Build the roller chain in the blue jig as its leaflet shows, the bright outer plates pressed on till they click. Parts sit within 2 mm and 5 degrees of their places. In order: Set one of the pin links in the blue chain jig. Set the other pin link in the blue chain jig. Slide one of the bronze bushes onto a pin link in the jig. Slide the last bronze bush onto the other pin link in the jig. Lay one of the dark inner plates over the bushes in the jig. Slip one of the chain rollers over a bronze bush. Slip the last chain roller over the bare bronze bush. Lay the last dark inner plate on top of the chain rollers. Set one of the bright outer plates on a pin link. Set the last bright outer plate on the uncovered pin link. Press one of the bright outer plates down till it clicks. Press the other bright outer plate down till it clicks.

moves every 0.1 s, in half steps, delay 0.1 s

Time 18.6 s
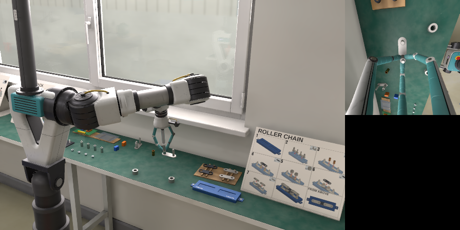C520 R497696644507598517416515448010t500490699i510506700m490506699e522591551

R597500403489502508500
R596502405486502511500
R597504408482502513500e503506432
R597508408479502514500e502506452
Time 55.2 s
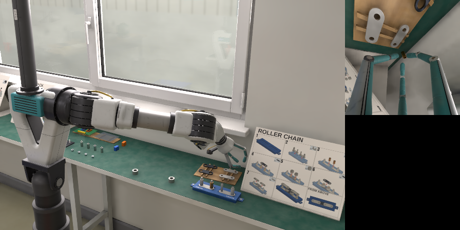C520 R590708634555576535528444578027t500481699i517510699m483510699e525615527

R548506525
R525502513
hold
hold
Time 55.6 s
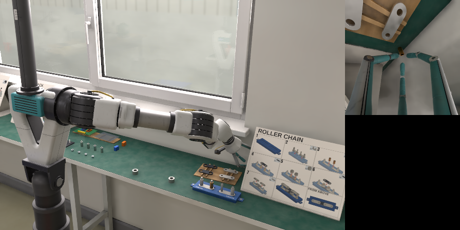C520 R598709639555576536528443578027t500481699i517510699m483510699e524617535

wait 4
R497494496
hold
hold
hold
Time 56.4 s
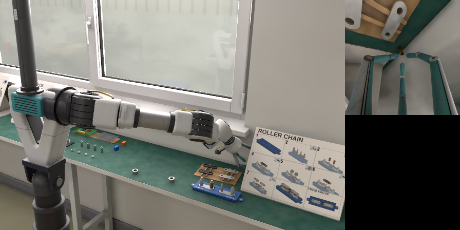C520 R598709639555576536528443578027t500481699i517510699m483510699e524618535

hold
R502504505
R508514511
R512528513
R511536510
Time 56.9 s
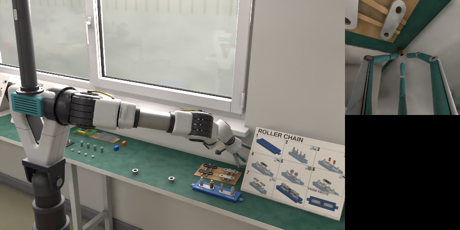C520 R599711640555576536528443578027t500481699i517510699m483510699e524618536

R505538507
R502532501e492518520
R497518501501498498500e496510516
hold
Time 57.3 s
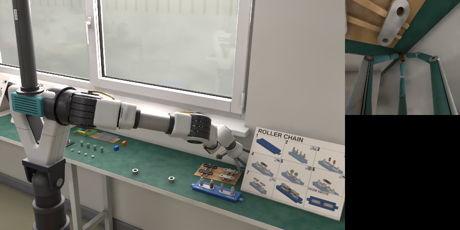C520 R601717641555576536528443578027t500481699i517510699m483510699e523622541

hold
R496498498
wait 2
Rt500503500i497498500m504498500
hold
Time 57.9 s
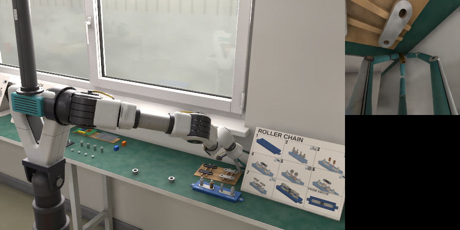C520 R601718641555575536527443578027t500481699i517510699m483510699e523622541

Rt500503500i497498500m504498500
Rt500503500i497498500m504498500
Rt500503500i497498500m504497500
Rt500503500i497498500m504497500
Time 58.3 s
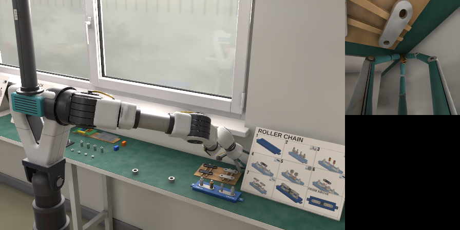C520 R601718641555575536527443578018t500485699i514508699m487508699e523622541

Rt500501500m503498499
Rt500505498i492496497m508496497
Rt500506498i492495497
Rt500507498i491495497m509496497
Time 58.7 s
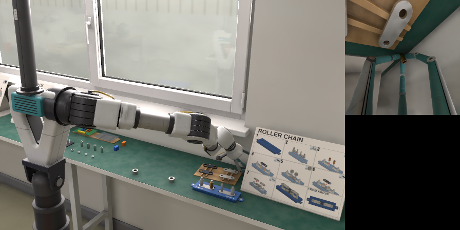C520 R601718641555575536527443578015t500486699i513507699m489506699e523622541

hold
hold
R496482498i491494496
R491464495
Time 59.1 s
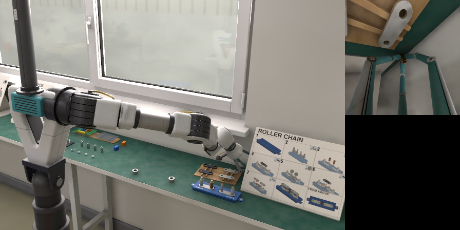C520 R601718641555575536527443578013t500487699i513507699m490506699e523622541

R474440485
R451428468
R424432447498504504500
R403442430498506508500
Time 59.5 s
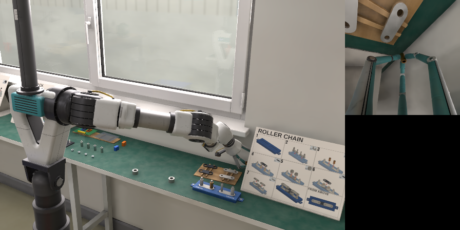C520 R598711639555575536527443578012t500487699i513507699m491505699e524618535

R391456419495514513500
R390462412494520520500
R395470406492524525500
R404476397489526526500i491495497m507498497
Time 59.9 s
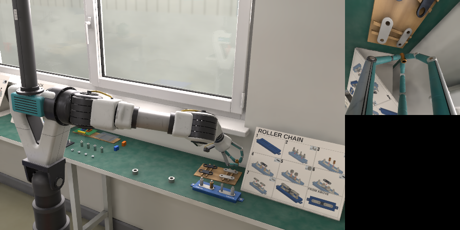C520 R581703626553579531535446576012t500487699i513507699m491505699e525612519

R417482386488528528500
R428488378487528525500
R441494378488528523500
R452500388488524519500
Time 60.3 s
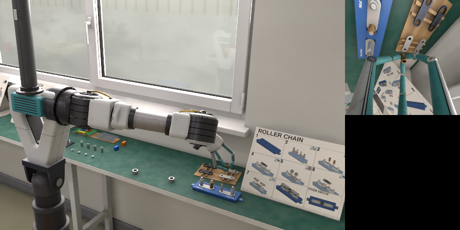C520 R567700606545587519554457572012t500488699i513507699m491506699e523608505

R465504415491516513500
R476508443
R487506469
hold
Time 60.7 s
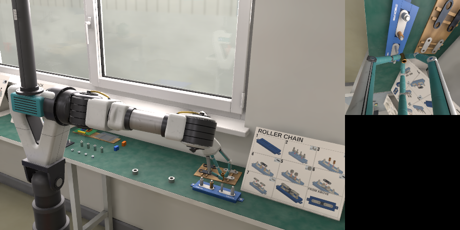C520 R560701590539592510564465568012t500488699i513507699m491506698e520606496

R496498494499502502500
hold
Rm506498499
hold
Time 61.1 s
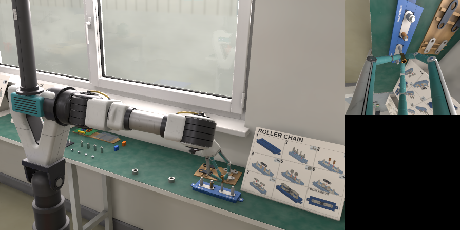C520 R559702588538592509565466568012t500488699i513507699m491506698e520606495

R498498499503500499500
R497500496505500498500
R496504494508500497500t500503499i492496497m505498498
R496506494510500498500t500502500i493496498m504499499
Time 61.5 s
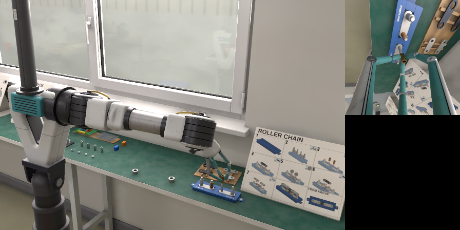C520 R560702588538592510565466567013t500488699i513507699m491506699e520605494

R497504496
R498504499i492495497
R498502499t500503499
R498504499
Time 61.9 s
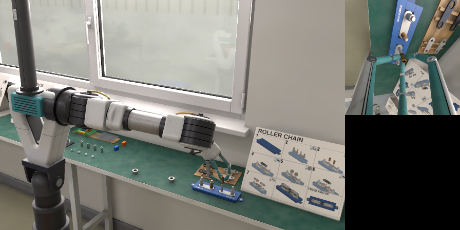C520 R560703587538591514565462566013t500487699i513507699m490506700e519605492

R498504499
R496504498
R496506498
R496508498
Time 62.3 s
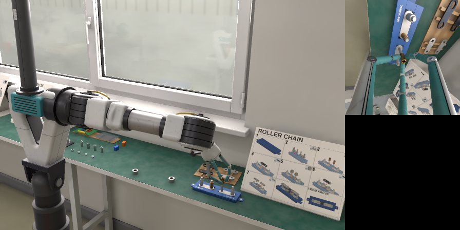C520 R560704587538591514565462566013t500487699i513506699m490506700e519605492

R498510499
R497510501
R497510501
R496510500
